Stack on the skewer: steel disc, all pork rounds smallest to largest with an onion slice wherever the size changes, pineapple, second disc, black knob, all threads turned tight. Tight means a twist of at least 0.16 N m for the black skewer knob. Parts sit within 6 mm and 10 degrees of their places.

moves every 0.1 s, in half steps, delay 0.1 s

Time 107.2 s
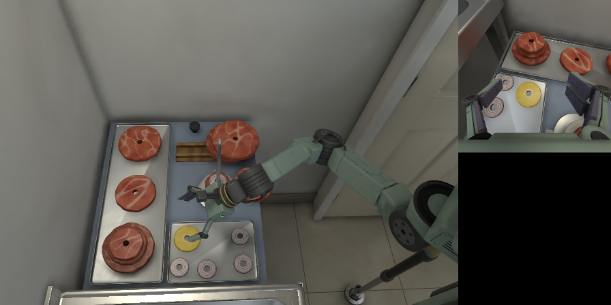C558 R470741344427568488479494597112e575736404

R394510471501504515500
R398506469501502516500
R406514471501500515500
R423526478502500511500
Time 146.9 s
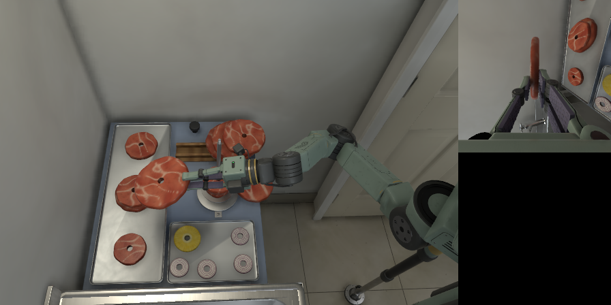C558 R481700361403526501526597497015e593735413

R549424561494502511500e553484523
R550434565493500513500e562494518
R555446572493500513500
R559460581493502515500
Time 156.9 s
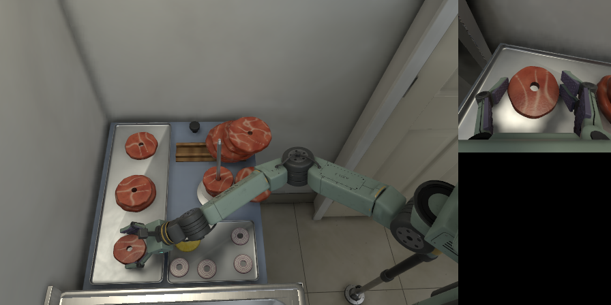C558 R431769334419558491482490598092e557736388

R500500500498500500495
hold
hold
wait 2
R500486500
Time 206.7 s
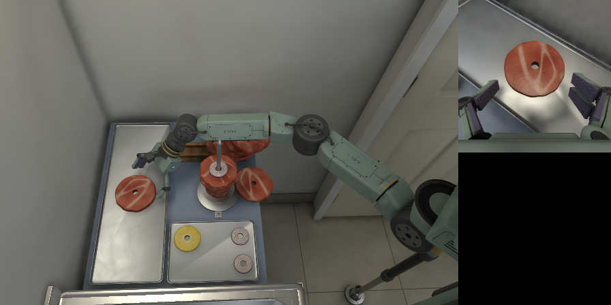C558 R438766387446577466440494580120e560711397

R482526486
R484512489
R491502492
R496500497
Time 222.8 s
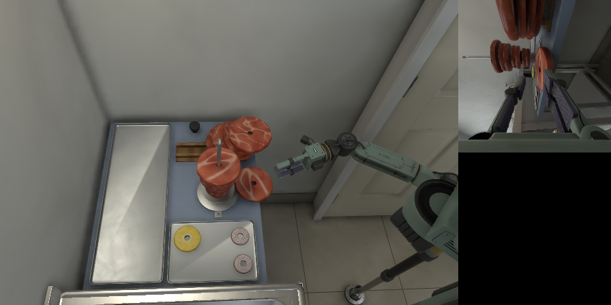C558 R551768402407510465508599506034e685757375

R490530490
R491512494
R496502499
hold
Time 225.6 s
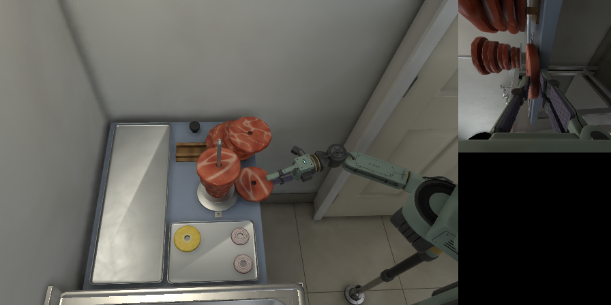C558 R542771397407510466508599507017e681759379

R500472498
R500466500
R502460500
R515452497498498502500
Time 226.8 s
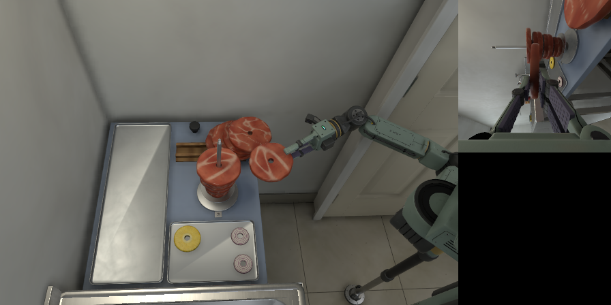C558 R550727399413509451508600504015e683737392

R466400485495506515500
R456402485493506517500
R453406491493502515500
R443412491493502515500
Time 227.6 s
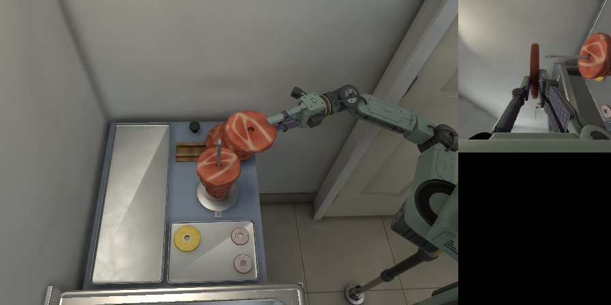C558 R527688393412492454492600497015e663723412

R430522492504502491500
R452528496
R472520498
R486512499
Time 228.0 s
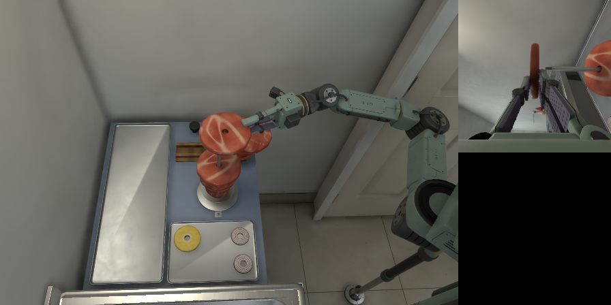C558 R514691392411496455497600499015e656717416

hold
hold
hold
hold
R498508500
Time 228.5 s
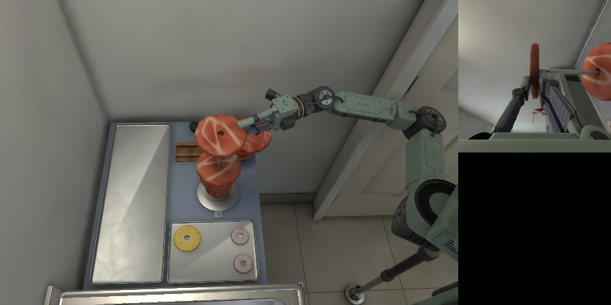C558 R512692392411497455497600499015e654718416

R496520499500500500500
R498530500
R500536500
R500540500
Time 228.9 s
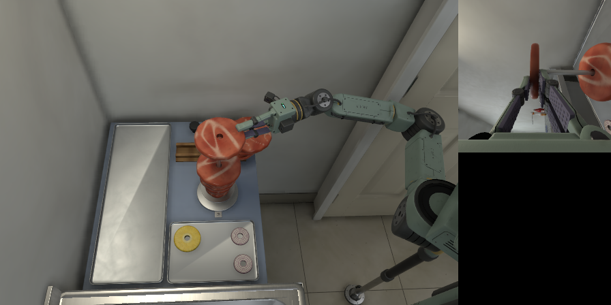C558 R512697392411497455497600499015e654722416

R500548500
R500564500
R500578502
R500576500
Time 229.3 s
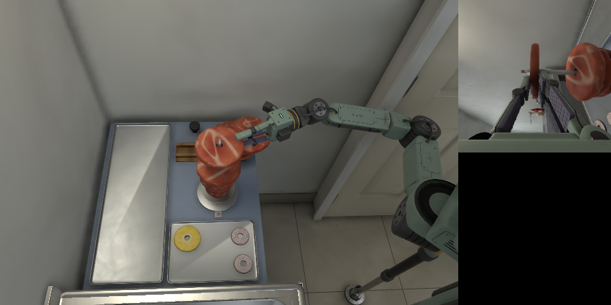C558 R512710392411497455497600499015e655732413

R500566498
R500542500
R502526500500500498510
R500514500500500498507
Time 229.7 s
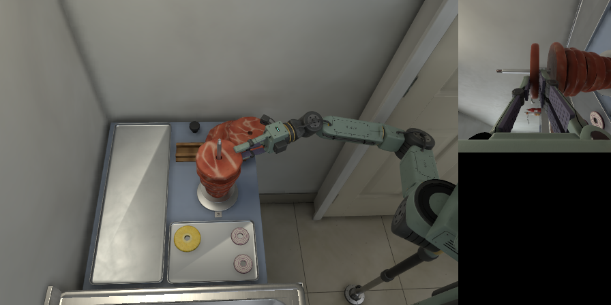C558 R511723392411497455497600499015e655739411

hold
hold
hold
hold
R513498507
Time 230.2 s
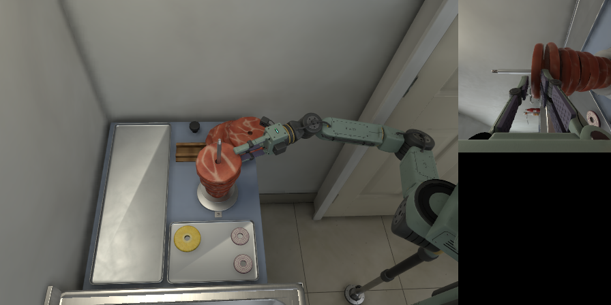C558 R511724392411498455498600499023e655739411

R530498514
R548500524
R562502529502498502500
R558510514509492508500
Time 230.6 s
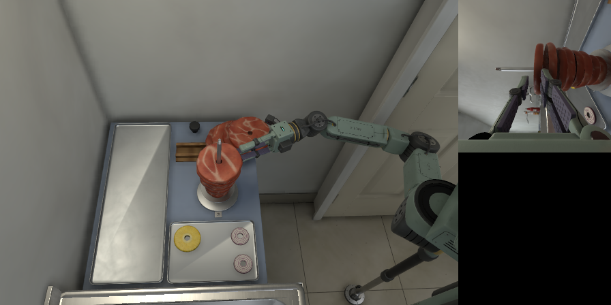C558 R519724396410498455498600500023e663741406

R546522495518484514540
R525530476524480515540
R509532467527478516540
R500532459527476516540
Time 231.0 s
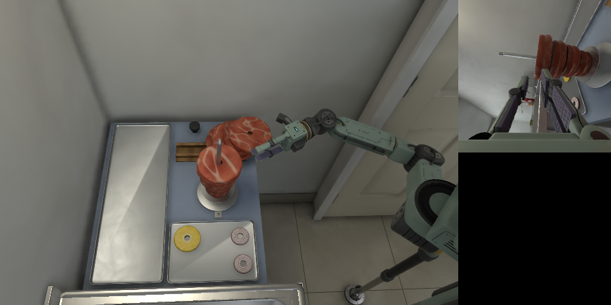C558 R528728393416496445487598512030e663750401

R500534457527478518500
R503534456527478516500
R506536458527478516500
R510538459527480516500
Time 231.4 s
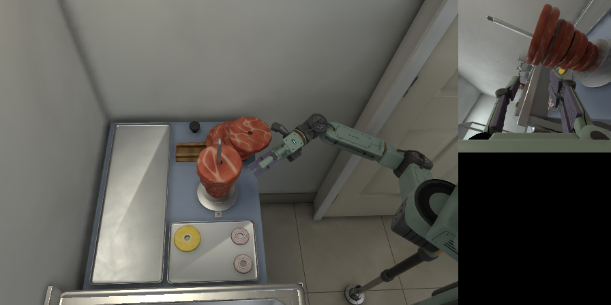C558 R528736384427499431471591529064e657756401

R513540458530482514500
R515538454530482514500
R515536454532482515500
R513536456532482513500
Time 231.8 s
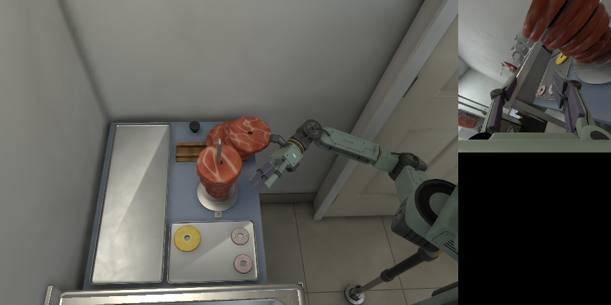C558 R531743376436506423458581542066e655758400

R509534457530484512500
R503530454530484512500
R500528451532484513500
R492528447534484513500
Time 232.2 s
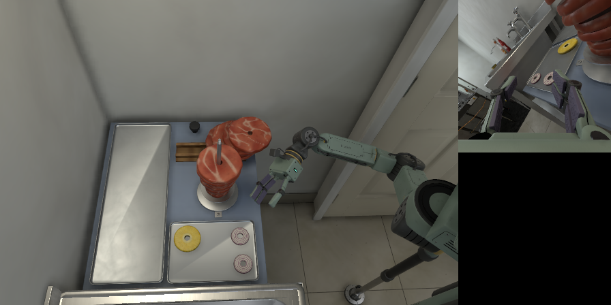C558 R533752364446521419443562554066e653757402

R484528446534484513500
R476526444532484513500
R471522441533484511500
R465520440533484511500
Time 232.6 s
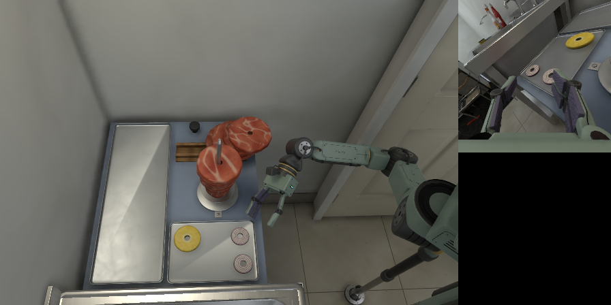C558 R528758352453537420431541559066e644753407

R461516439533486511500
R461512441533486511500
R464508446533486511500
R469500451533486511500
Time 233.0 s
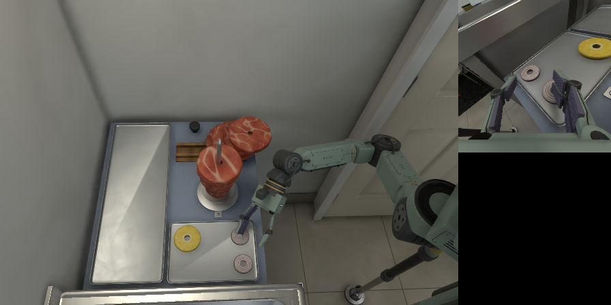C558 R520761339459553426421521558066e627745415

R479490461533486511500
R495480473533486511500
R508474481533488511500e462444515
R515482485528490512500
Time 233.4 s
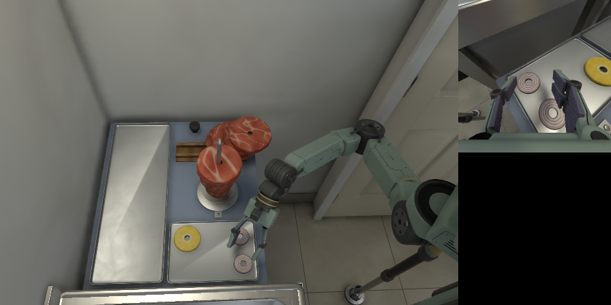C558 R517759332462566435415502552066e616735418

R519494487522492511500
R510508490513496507500
R502514490
R499512494500498500500
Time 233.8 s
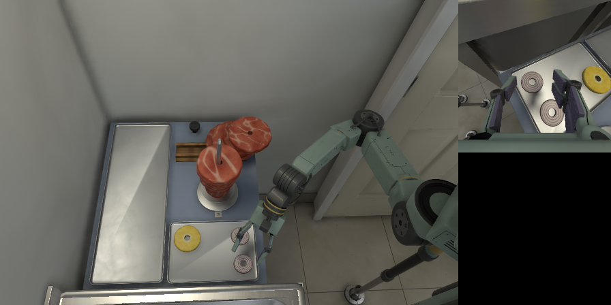C558 R520758329460574445412487546066e612728420

hold
hold
hold
hold
R497508495
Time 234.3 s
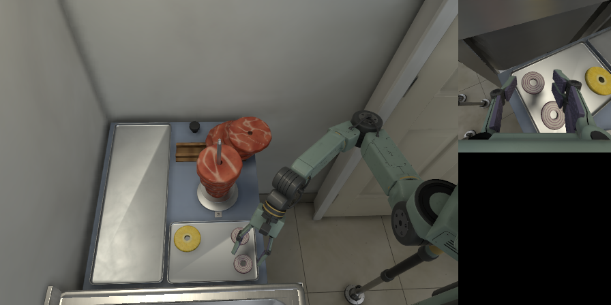C558 R520759328461573445412487546066e612728420

R494518491
R493528486
R491534484
R491530486
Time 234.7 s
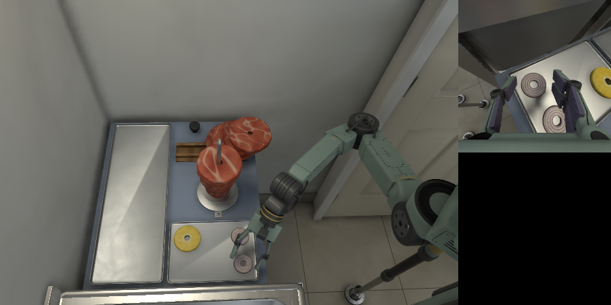C558 R518764326461574445412487546066e610730419

R494524489
hold
hold
hold
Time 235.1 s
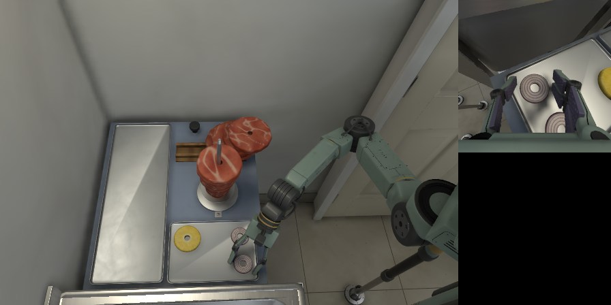C558 R517768324461573445412487546066e608732418

R500500500500500500484
hold
hold
hold
hold
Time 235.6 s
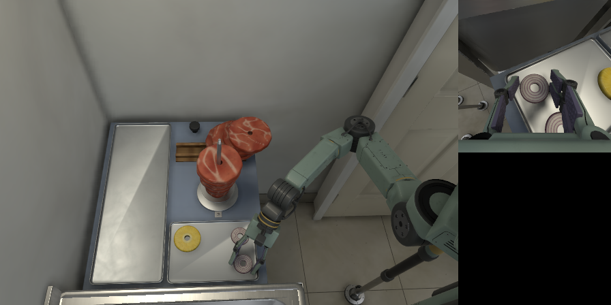C558 R517768324461573445412487546055e608732418

hold
hold
hold
R500486500
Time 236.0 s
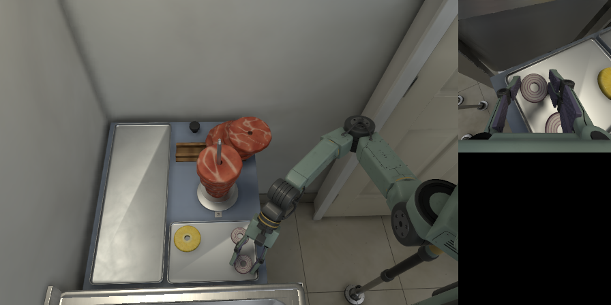C558 R517768324461573445412487546052e608732418

R498468502502502500500
R493446503504506503500
R487426504503512505500
R476418505507522507500
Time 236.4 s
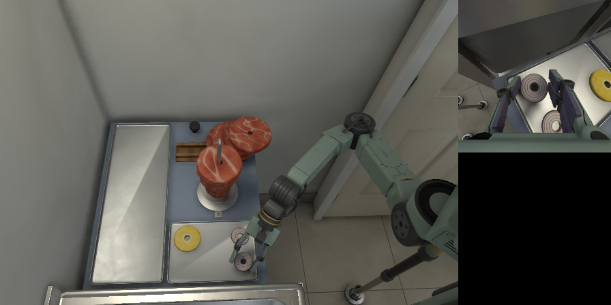C558 R516759324458574447414485548052e605726419

R467416510508530510500
R465414520510534510500
R468410528509534508500
R470406537505532503500
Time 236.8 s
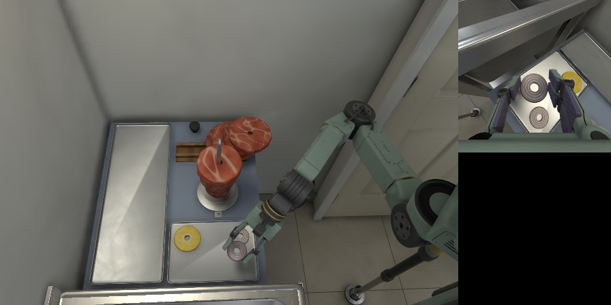C558 R510742327445574461426478563052e600715420

R475404542504528499500
R483406545501522494500
R486408550499518494500
R487412556497516493500
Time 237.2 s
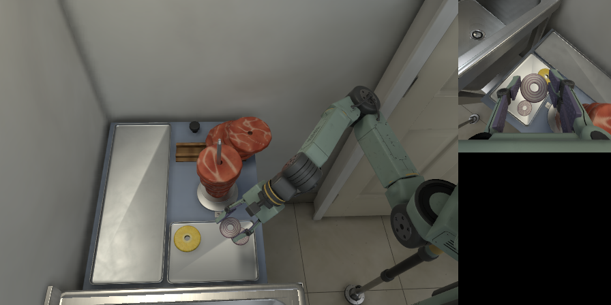C558 R505719337439576477441476578052e598696418

R487412565495514495500
R487420573492510498500
R486424579494506501500e520496504
R484432580496502501500
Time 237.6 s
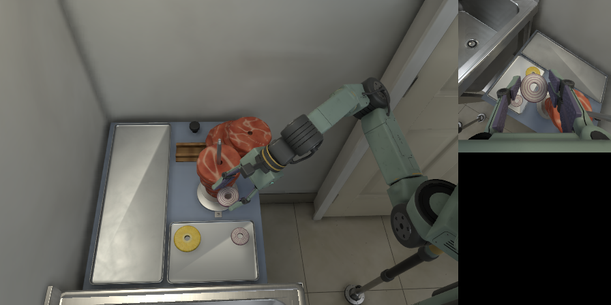C558 R502700352439577479448482584052e602691419

R483432582496500501500
R485434585493500503500
R485444583493498505500
R487480575493498503500
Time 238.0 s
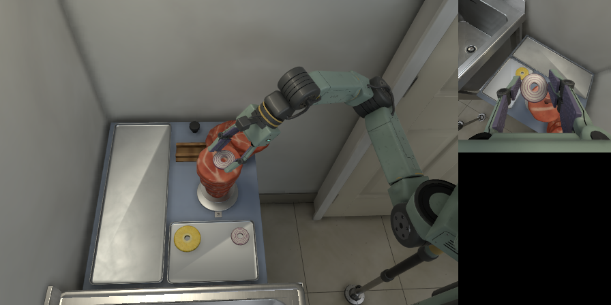C558 R499685370438575475448485584052e604690419

R490518561494498501500
R493528544
R495520525
R496510509
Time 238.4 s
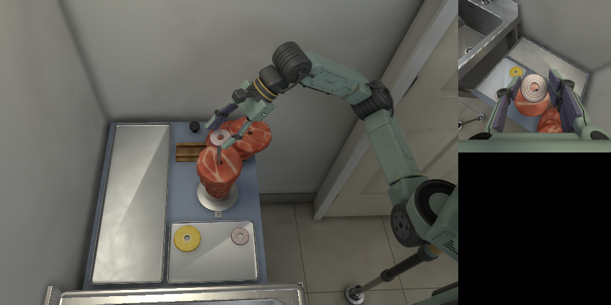C558 R497687383438573472447488584052e605696420

hold
hold
hold
hold
R498510502
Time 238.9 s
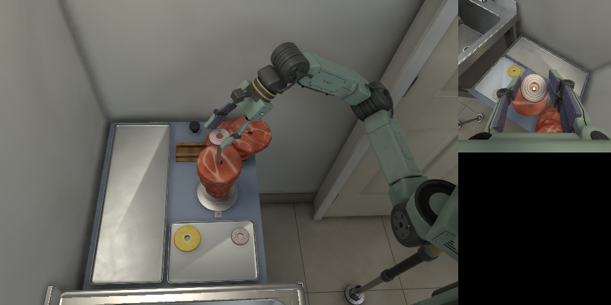C558 R497688383438573472447487584052e605696420

R498520502
R498530502
R500536502
R500544500
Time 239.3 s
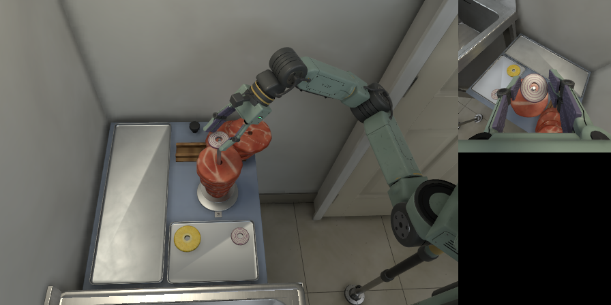C558 R496694384438573472447487584052e606700421

R500550500
R500566500
R500580500
R500578500e510554500
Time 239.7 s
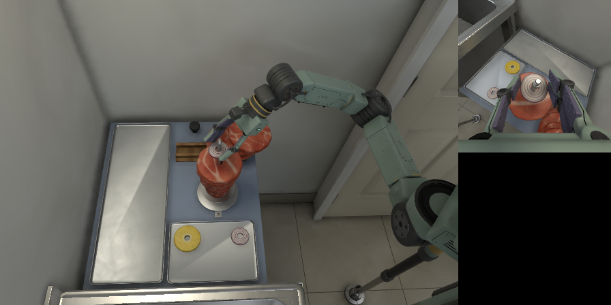C558 R496708383438573472447487584052e610709422

R500566500
R500544500
R502528500500500498514
R502512500
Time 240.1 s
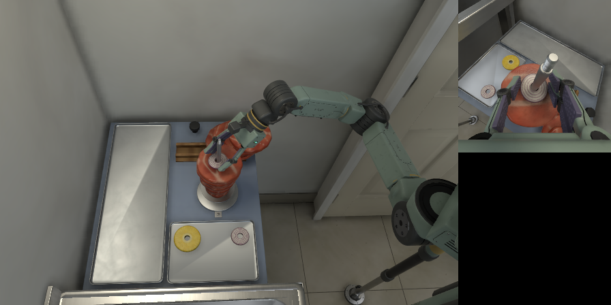C558 R496718383438573472447487584052e611716422

hold
hold
hold
hold
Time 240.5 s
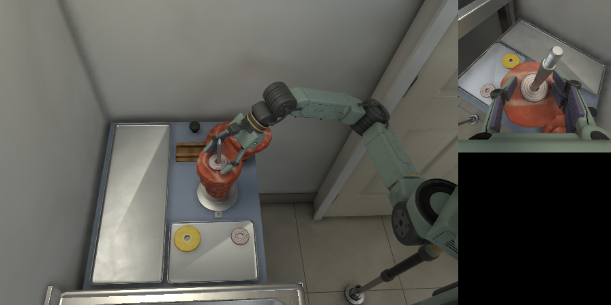C558 R496719383438574472447488584066e611716422

R511494506
R526486513
R547474522
R562462529498498502500e546504505
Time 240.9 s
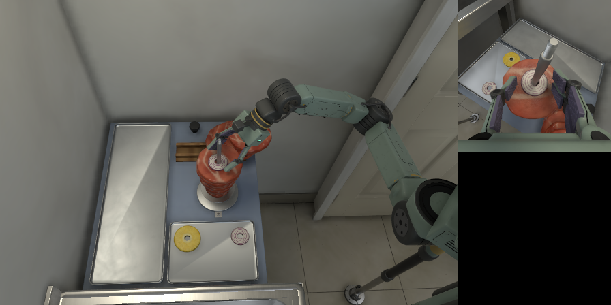C558 R502716386438574472447488584066e616716422

R544454523485496501500
R517450516473494503500
R491458504467492504500
R480470500462492505467
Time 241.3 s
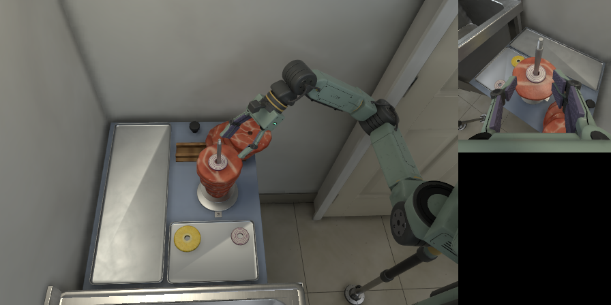C558 R507706390438566458444500583066e618718422

R475480503462494507500
R482490509464498507500
R493502513465502509500
R504512521465508511500
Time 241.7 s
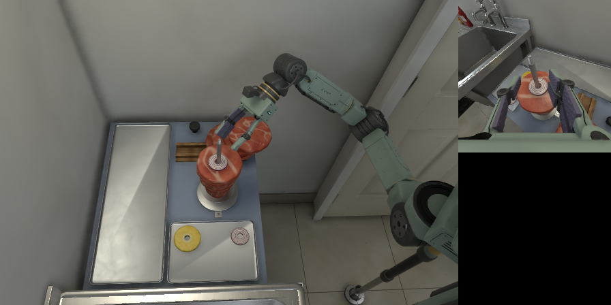C558 R504704391436549440442520579043e615728420

R518522532467512512500
R529532536467514510500
R539542538469518510500
R543546539471522511500
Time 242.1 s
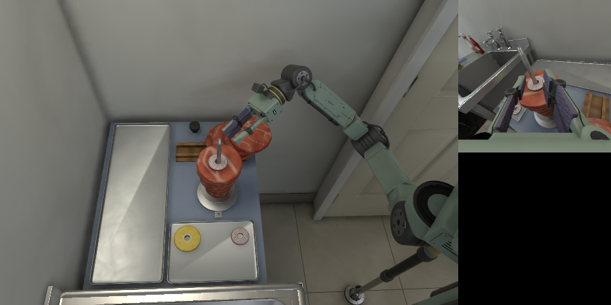C558 R510711399426527439448535578033e625747414

R545548538474524507500
R548550534475524505500
R547550528475524503500
R543546521474526499500
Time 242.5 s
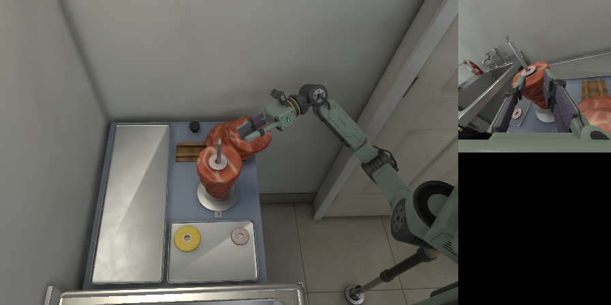C558 R520722407414512450461548579033e637766401

R538542514474526497500
R534536513475526495500
R528528514475524491500e522538443
R525522517475522491500
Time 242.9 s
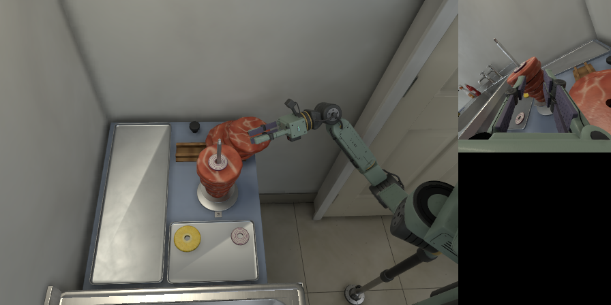C558 R528729410406507467479565573033e644778386

R521512529475522491500
R518504542473524491500
R519502549471522490500
R521502549471520490500
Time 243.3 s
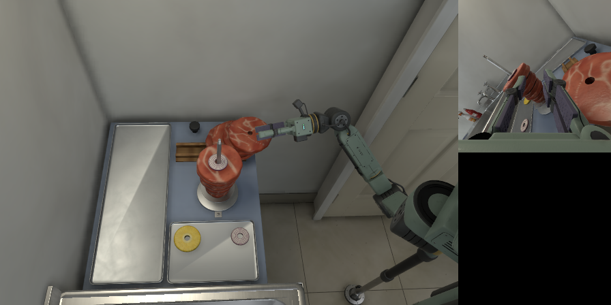C558 R532731418402508482495580560033e648780382

R526506542471520490500
R534512535469520492500
R538520524469520494500
R540526514469518492500
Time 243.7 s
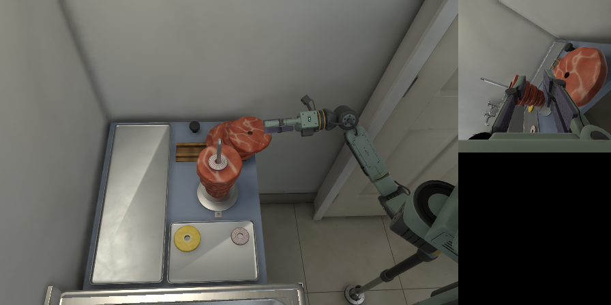C558 R538733425401511493507590543033e651780380

R541530508469518492500
R542536506469518494500
R540540504471518494500
R535544501471518494500
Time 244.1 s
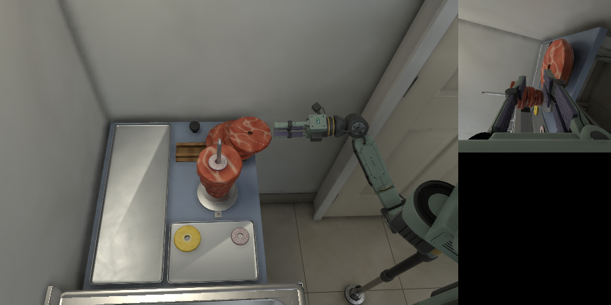C558 R547740427401515504516597518033e653785370

R520544502473516494500
R505542503478512496500
R496532501489508496500
R489518502496504497500
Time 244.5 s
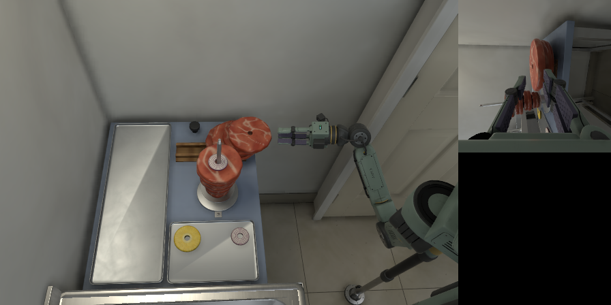C558 R551750427403520513520598498033e647792357

R492508500498500498500
hold
R500500500
hold
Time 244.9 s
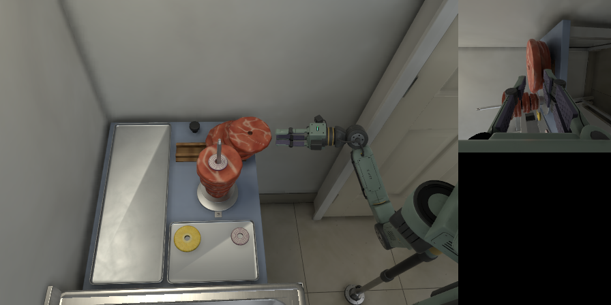C558 R550751428403521513521598497033e647792357

hold
R489504502
R479508504
R475508505
R475506503
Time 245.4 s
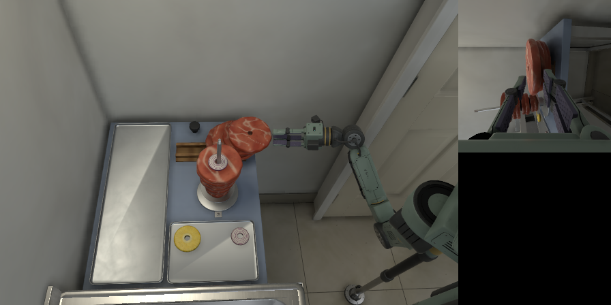C558 R547752428403521513521598497033e646792358

R475504503
R479502502
R487500502
hold
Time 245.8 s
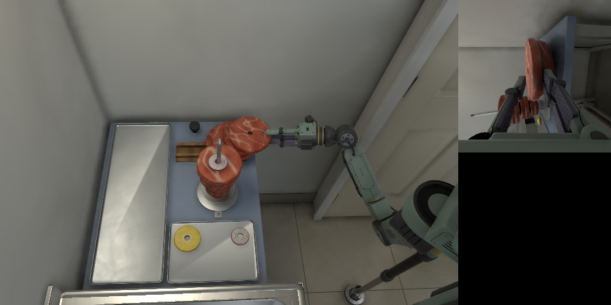C558 R542753429403521513521598497033e646791361

hold
R502500500500500500483
hold
hold
hold
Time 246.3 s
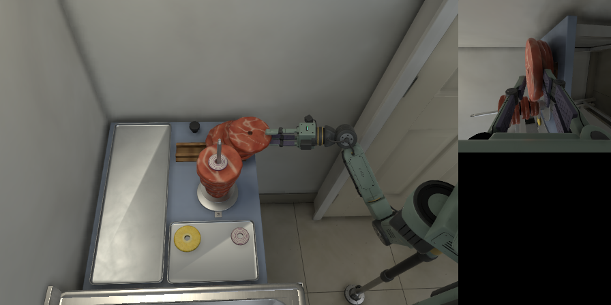C558 R542753429403521513521598497026e646791361

hold
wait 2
R498500500500500500497
hold
hold
